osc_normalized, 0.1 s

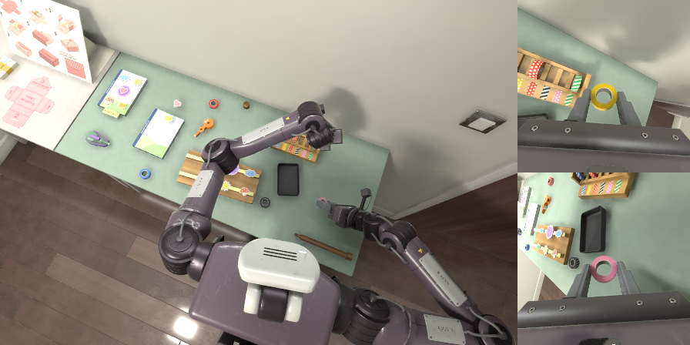R 379 -116 112, 29 65 -70, 35 -75 -56, 40. L 603 -59 155, 45 -21 -87, 21 -92 33, 40. Base. Camera 81 33 1151, 30 10 -95, 33 -94 1

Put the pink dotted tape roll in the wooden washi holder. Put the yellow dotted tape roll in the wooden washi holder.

[0.036, 0.043, 0.020, 0.042, 0.136, -0.115, 0.35, 0.010, 0.072, 0.030, -0.088, 0.114, 0.114, 0.35, 0.000, 0.000, 0.000]
